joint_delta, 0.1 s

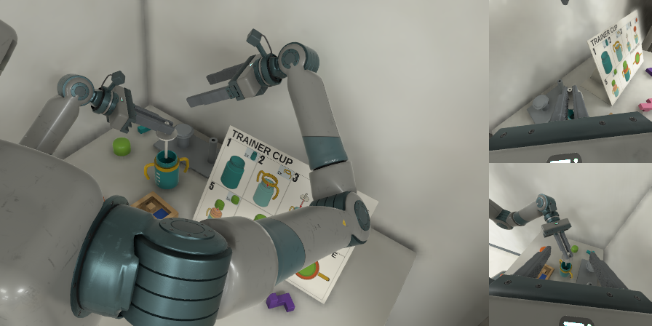R joints 54 32 -33 95 93 -80 143, 672 -95 377, 12 81 -57, 99 -14 0, 98. L joints 28 6 -15 101 49 -78 147, 687 1 217, 42 -72 -55, -87 -50 0, 11. Torso joints 920. Base. Camera -168 -324 986, 72 9 -69, 23 -97 12

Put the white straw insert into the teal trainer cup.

R500500500500500500500500 L485503479457482525475489 B500500500
